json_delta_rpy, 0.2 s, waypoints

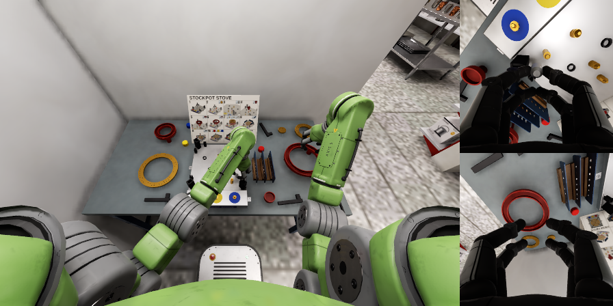R 506 -343 302, 26 -9 -96, 32 95 0, 30, tips 18 -23 146, 18 23 147, -18 23 147, -18 -23 147. L 467 -45 140, 0 0 -100, 68 73 0, 13, tips 18 14 146, 18 -14 146, -18 -6 143, -18 6 143. Base. Head 0 55. Camera 105 -1 825, 57 0 -82, 0 -100 0

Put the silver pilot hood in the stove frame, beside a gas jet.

{"right": {"position": {"x": 0.3, "y": 0.0, "z": -0.3}, "thumb": {"thumb_x": 0.0, "thumb_y": 0.1, "thumb_z": 0.6}, "index": {"index_x": 0.0, "index_y": 0.3, "index_z": 0.1}, "middle": {"middle_x": 0.0, "middle_y": 0.3, "middle_z": 0.1}, "ring": {"ring_x": 0.0, "ring_y": -0.1, "ring_z": 0.4}}, "left": {"position": {"x": 11.0, "y": 23.2, "z": -12.6}, "rotation": {"roll": 0.1, "pitch": 0.0, "yaw": 18.5}, "grip": 0.00, "thumb": {"thumb_x": 0.1, "thumb_y": -9.4, "thumb_z": -4.2}, "index": {"index_x": 0.0, "index_y": 12.1, "index_z": -4.2}, "middle": {"middle_x": 0.0, "middle_y": 3.8, "middle_z": -1.6}, "ring": {"ring_x": 0.0, "ring_y": -3.8, "ring_z": -1.5}}, "base": {"forward": 0.2, "left": -0.2, "turn_left": 0.0}}
